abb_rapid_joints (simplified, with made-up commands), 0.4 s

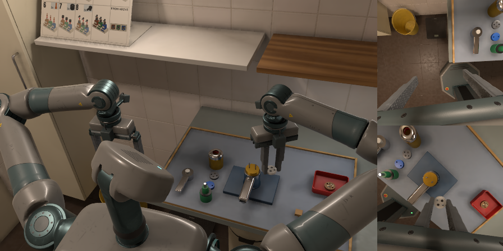R joints 111 49 -92 118 -71 96 -140, 502 -242 144, -1 0 -100, 49 -87 0, 33. L joints 113 51 -82 133 -62 99 -95, 401 227 175, 0 0 -100, 0 -100 0, 128. Torso joints 565. Camera -311 -288 965, 73 28 -62, 29 -95 -8
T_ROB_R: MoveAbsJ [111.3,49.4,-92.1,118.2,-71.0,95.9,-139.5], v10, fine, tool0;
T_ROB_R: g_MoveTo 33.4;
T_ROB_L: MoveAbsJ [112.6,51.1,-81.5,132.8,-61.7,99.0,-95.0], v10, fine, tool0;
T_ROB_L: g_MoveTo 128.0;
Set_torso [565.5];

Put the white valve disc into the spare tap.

T_ROB_R: MoveAbsJ [110.5,40.3,-92.4,112.5,-71.6,93.9,-136.6], v200, fine, tool0;
T_ROB_R: g_MoveTo 0.0;
T_ROB_L: MoveAbsJ [112.5,51.1,-81.5,132.9,-61.7,98.9,-94.9], v10, fine, tool0;
Set_torso [566.3];
